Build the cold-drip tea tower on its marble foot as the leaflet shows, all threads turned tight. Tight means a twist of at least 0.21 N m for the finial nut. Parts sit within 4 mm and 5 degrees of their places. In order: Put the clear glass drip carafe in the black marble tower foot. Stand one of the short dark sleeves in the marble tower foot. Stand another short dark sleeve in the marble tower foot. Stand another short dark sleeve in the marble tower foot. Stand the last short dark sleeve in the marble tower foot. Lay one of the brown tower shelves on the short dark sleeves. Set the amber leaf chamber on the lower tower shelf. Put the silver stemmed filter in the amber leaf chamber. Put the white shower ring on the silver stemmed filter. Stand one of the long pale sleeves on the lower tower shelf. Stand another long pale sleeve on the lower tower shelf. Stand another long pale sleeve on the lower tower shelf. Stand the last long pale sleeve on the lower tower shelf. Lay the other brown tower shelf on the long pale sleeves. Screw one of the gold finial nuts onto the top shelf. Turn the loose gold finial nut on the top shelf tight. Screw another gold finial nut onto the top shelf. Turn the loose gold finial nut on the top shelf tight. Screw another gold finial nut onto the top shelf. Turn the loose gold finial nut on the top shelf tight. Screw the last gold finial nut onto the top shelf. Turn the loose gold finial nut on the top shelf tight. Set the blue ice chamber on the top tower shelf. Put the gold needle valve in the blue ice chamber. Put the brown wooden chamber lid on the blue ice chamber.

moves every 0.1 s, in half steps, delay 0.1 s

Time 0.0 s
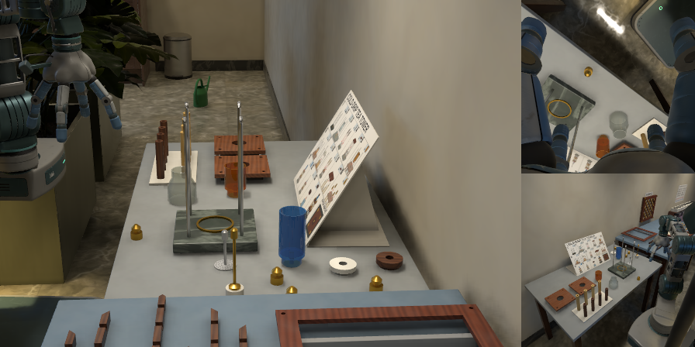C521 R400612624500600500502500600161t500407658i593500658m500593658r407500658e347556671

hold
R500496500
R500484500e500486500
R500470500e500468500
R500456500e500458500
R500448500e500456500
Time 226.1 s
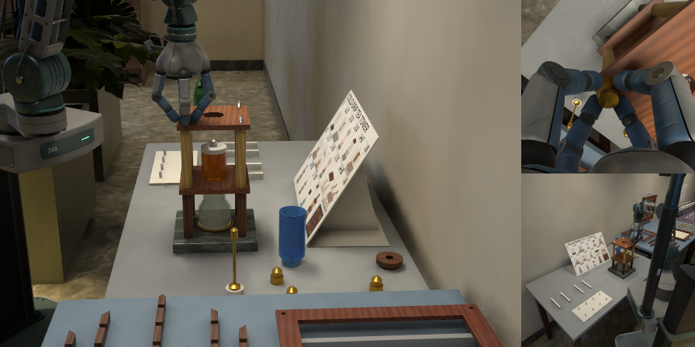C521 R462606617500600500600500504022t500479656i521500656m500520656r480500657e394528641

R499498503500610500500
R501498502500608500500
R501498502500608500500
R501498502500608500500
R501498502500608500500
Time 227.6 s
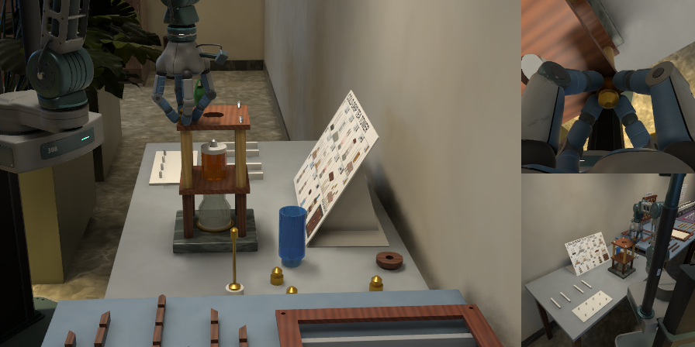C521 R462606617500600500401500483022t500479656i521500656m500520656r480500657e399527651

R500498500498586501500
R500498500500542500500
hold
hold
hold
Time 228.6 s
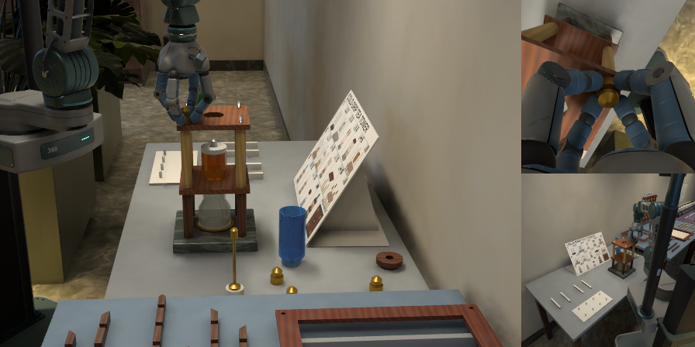C521 R462606618500600501405500531022t500479656i521500656m500520656r480500657e401527653

hold
hold
R499496498499498498500t500505498i491500496m500491496r510500496
R499496498499494498500t500500499i499500500m500501500r499500500
R499494498500482500500t500498500i502500500m500502500r498500500
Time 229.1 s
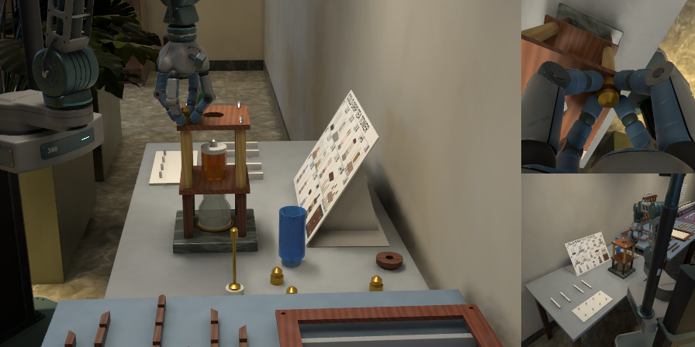C521 R462605618500600500404500529024t500479656i522500657m500521657r480500657e400527653

R500494500500464500500t500496500i504500500m500504500r496500500
R500498500500436500500t500496500i504500499r497500499
R500500500500412500500i503500500m500503500
R500502500500400500500t500498500i503500500m500503500r496500500e490500478
R500500500500396500500t500498501i503500501m500503501r496500501
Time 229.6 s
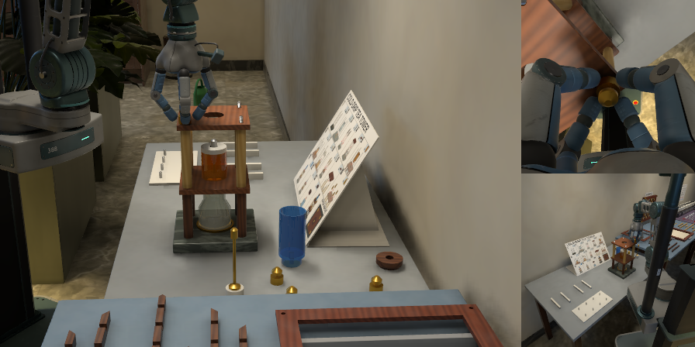C521 R462605617500600500403500477032t500474656i526500656m500525657r476500656e400527652

R497500499500396500500t500498501m500503501
R500500500500396500500t500498501
R501500502500396500500
R500500500500396500500r499500500
R500500500500396500500
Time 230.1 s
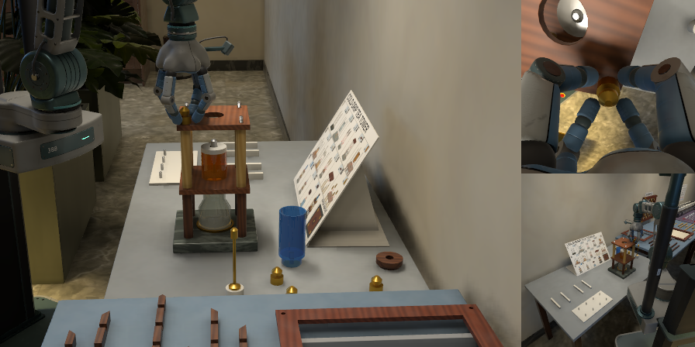C521 R462605617500600500464500407037t500472657i528500657m500528657r472500657e397527648

R500500500500396500500
R500500500501396502500
R500500500501398502500
R500500500500398500500
R500500500502396499500
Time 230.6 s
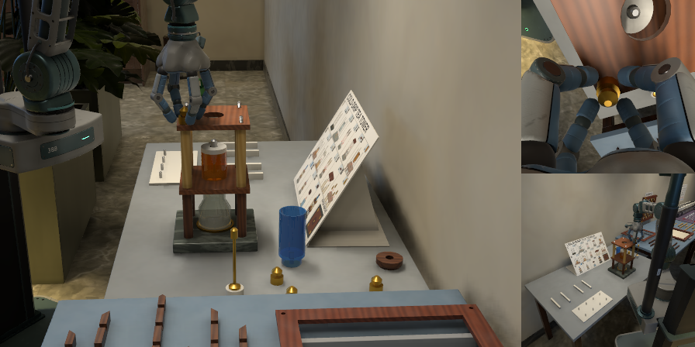C521 R462605617500600500556500417037t500472657i528500657m500528657r471500657e396527644

R499500498502396499500
R499500498500396500500
R500498500500396500500
R501498502500398500500
R500500500500398500500
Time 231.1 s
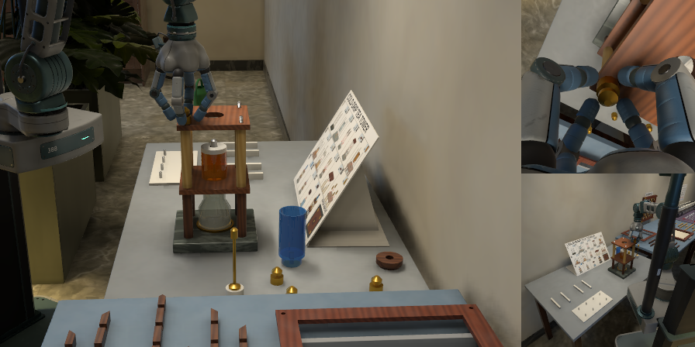C521 R462605617500600500600500498037t500472657i528500657m500528657r471500657e395528641

R500502500500396500500
R500500500500396500500
R500500500500404500500
R500500500500440500500
R500500500500478500500
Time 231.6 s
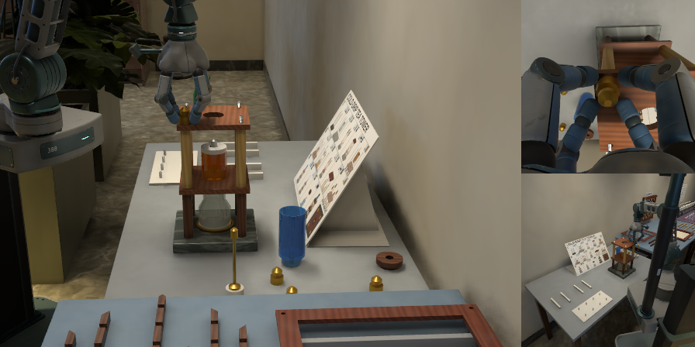C521 R462605617500600500563500577037t500472657i528500657m500528657r471500657e394528639

hold
hold
hold
hold
hold
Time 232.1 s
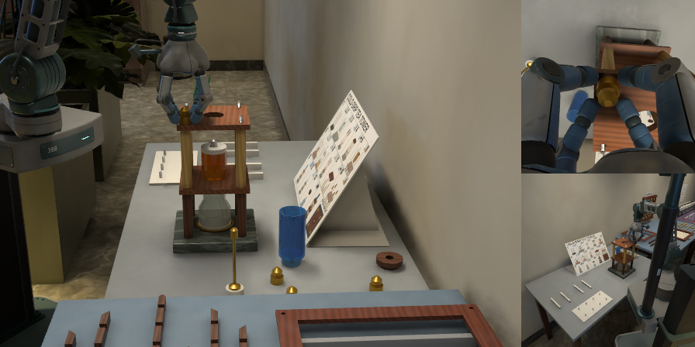C521 R462605617500600500560500580037t500472657i528500657m500528657r471500657e394529639

R500502500
hold
hold
hold
R500498500500502500500t500504500i496500500m500495500r505500500
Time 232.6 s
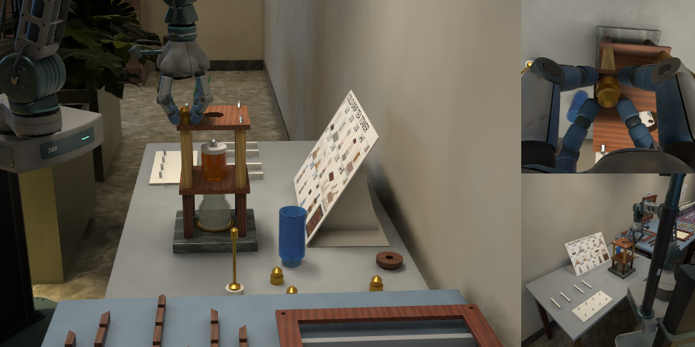C521 R462605617500600500560500580037t500472657i528500657m500528657r471500657e394529639

R500500500500506500500
R500500500500508500500t500504500i495500500m500495500r505500500e497502495
R500500500500514500500t500504500i495500500m500495500r505500500
R500500500500548500500t500504500i496500500m500495500r505500500
R500500500500584500500t500504500i496500500
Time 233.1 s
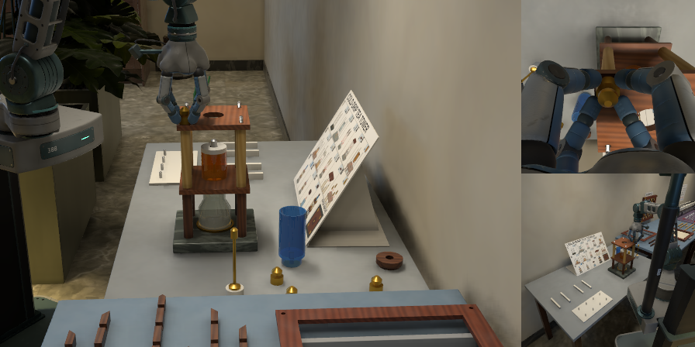C521 R462605617500600500569500573026t500477657i523500657m500522658r478500657e394529638

R500500500500600500500t500503498i494500497m500493497r506500497
R500500500500604500500t500509495i485500492m500485492r515500492
R500500500500604500500t500514492i478500487m500478487r522500487
R498498501500604500500i479500488
R498498501500604500500m500479488r521500488
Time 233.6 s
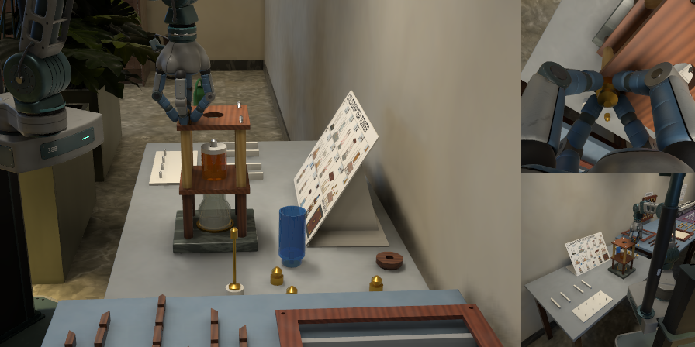C521 R462605617500600500599500489021t500480656i520500656m500519657r480500657e395528641

R498498501500606500500
R499496503500606500500
R501498502500604500500e503500505
R501498502500604500500
R501496502500604500500
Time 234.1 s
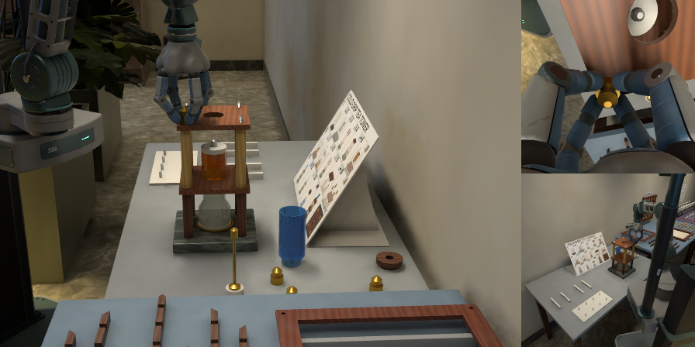C521 R462606617500600500538500408020t500480656i520500656m500519657r481500656e396527644

R501498502500604500500
R501498502500604500500
R501496502500604500500
R501496502500604500500
R501498502500604500500
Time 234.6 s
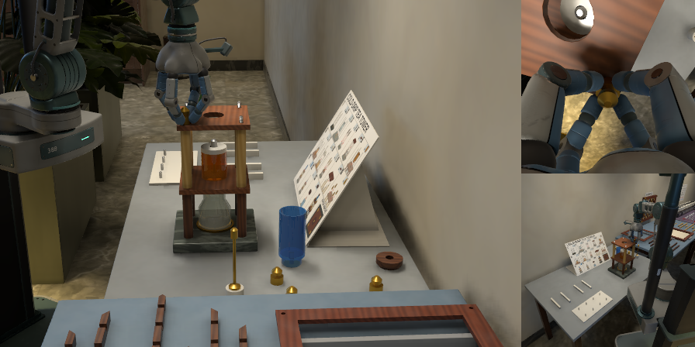C521 R462606617500600500454500411020t500480656i520500656m500519657r480500656e397527647

R501498502500598500500
R501496502500562500500
hold
hold
hold
